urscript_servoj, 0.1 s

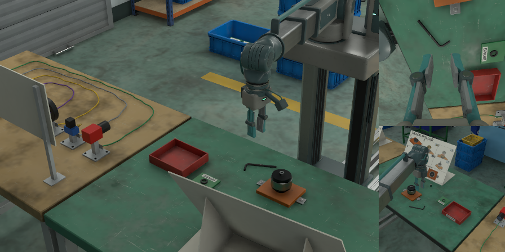R joints -14 99 109 185 0 -99 112, 771 181 152, -1 -1 -100, 99 -14 -1, 26. Torso joints 627. Base. Camera 1977 998 1077, -63 -56 -53, -64 76 -4
servoj([-0.2466, 1.7206, 0.109, 0.185, -0.0029, -1.7321, 1.9527])
rq_move(186)
set_torso([0.627])
set_base([0.000, 0.000, 0.0000])

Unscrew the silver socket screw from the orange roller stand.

servoj([-0.3191, 1.6900, 0.130, 0.205, -0.0032, -1.6910, 2.4963])
